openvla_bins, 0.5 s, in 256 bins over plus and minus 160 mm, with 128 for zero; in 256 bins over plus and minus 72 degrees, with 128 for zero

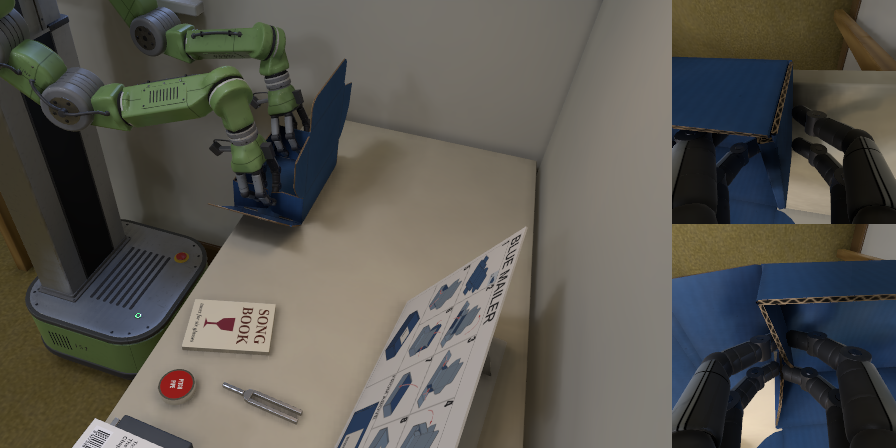R -150 -60 1190, 21 74 64, 31 -67 68, 0, tips 18 -5 144, 18 9 142, -18 4 141, -18 -11 147. L -95 -193 1360, 25 86 44, 36 -50 79, 30, tips 18 15 147, 18 -31 147, -18 -26 147, -18 16 147. Base. Camera 802, 6 -74 -67

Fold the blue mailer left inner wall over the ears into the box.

128 128 128 128 128 128 0 128 128 128 128 128 128 128 128 128 128 128 128 128 129 128 128 128 128 43 128 124 127 128 131 127 128 131 127 128 123 127 128 128 128
